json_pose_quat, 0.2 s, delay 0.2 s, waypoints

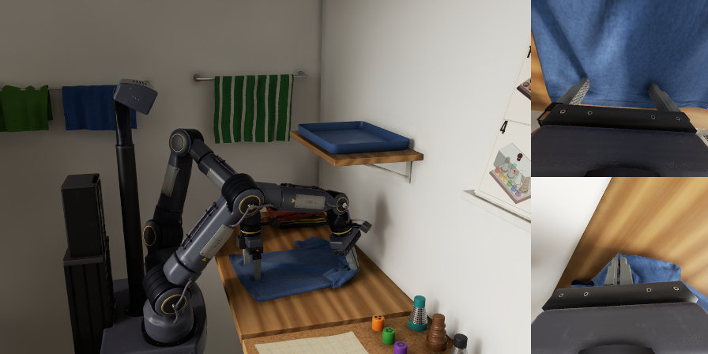R 634 -141 47, 33 1 -94, -70 -67 -25, 2. L 334 -22 14, 1 0 -100, 8 -100 0, 109. Base. Camera 62 -1448 729, 21 94 -27, 98 -22 -1
{"right": {"position": [0.634, -0.141, 0.047], "rotation": [0.071, -0.901, 0.402, -0.150], "gripper": 0.002}, "left": {"position": [0.334, -0.022, 0.014], "rotation": [0.001, 0.999, 0.039, 0.004], "gripper": 0.109}, "base": [0.000, 0.000, 0.000]}

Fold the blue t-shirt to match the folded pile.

{"right": {"position": [0.628, -0.138, 0.047], "rotation": [0.095, -0.843, 0.506, -0.155]}, "left": {"position": [0.324, -0.011, 0.012], "rotation": [0.000, 1.000, 0.023, 0.001], "gripper": 0.110}}
